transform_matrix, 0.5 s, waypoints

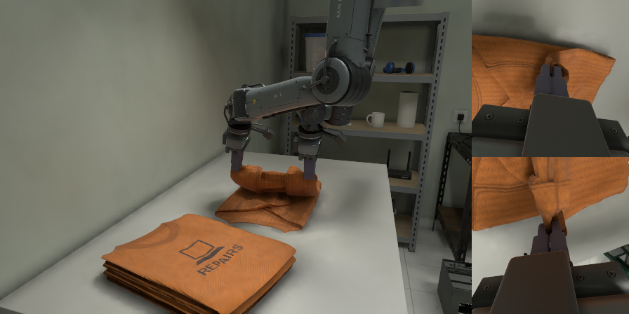R 154 46 121, 4 -28 -96, 14 -95 28, 7. L 380 78 121, 20 -25 -95, 14 -95 28, 4. Base. Camera -140 1083 459, 44 -86 -26, -89 -46 1
right matrix: 0.990 0.138 0.043 0.154 0.144 -0.949 -0.281 0.046 0.002 0.284 -0.959 0.121; gripper: 0.007
left matrix: 0.970 0.137 0.199 0.380 0.185 -0.950 -0.251 0.078 0.154 0.280 -0.947 0.121; gripper: 0.004
base: 0.000 0.000 0.000

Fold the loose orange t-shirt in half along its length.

right matrix: 0.990 0.137 0.042 0.154 0.143 -0.947 -0.286 0.052 0.001 0.289 -0.957 0.117
left matrix: 0.970 0.137 0.198 0.380 0.188 -0.946 -0.264 0.085 0.151 0.294 -0.944 0.117; gripper: 0.006
